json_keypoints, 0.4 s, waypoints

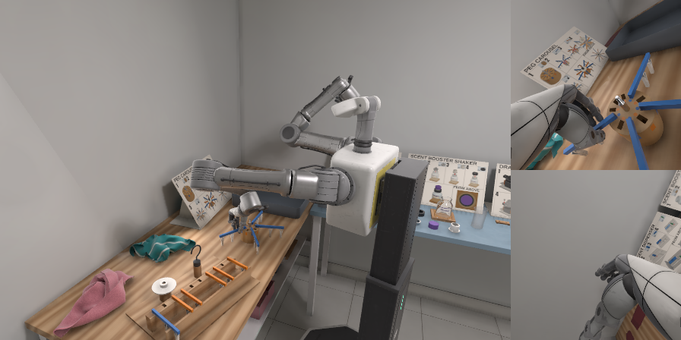R 440 -542 653, 95 -30 8, -24 -88 -42, 104, tips 9 -10 133, 25 112 135, 7 113 135, -11 113 131. L 550 137 78, 11 2 -99, -94 34 -10, 14, tips 16 -35 134, 26 -66 135, 6 -66 135, -11 -43 68. Base. Camera -325 1138 893, 57 -74 -36, -79 -61 0
{"right": {"points": [325.9, -506.0, 644.1, 455.0, -487.4, 679.1, 425.3, -595.9, 627.6], "thumb": [8.8, -10.0, 133.1], "index": [24.9, 112.3, 134.9], "middle": [6.5, 112.7, 135.3], "ring": [-11.4, 113.1, 131.3]}, "left": {"points": [537.4, 134.4, 197.7, 534.3, 142.4, 76.7, 566.5, 130.7, 80.1], "thumb": [16.0, -35.5, 134.3], "index": [25.8, -66.1, 135.3], "middle": [6.4, -66.1, 135.4], "ring": [-10.7, -43.4, 67.7]}, "base": [0.0, 0.0, 0.000]}

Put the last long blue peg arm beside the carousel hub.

{"right": {"points": [326.1, -506.6, 643.8, 455.2, -488.1, 678.8, 425.5, -596.6, 627.4], "thumb": [8.8, -9.9, 133.1], "index": [24.9, 112.2, 134.9]}, "left": {"points": [536.1, 134.7, 206.0, 533.4, 142.5, 85.1, 564.9, 131.0, 88.3], "thumb": [15.5, -35.3, 134.3], "index": [25.8, -66.2, 135.3], "middle": [6.4, -65.2, 135.4], "ring": [-10.7, -43.7, 69.3]}}
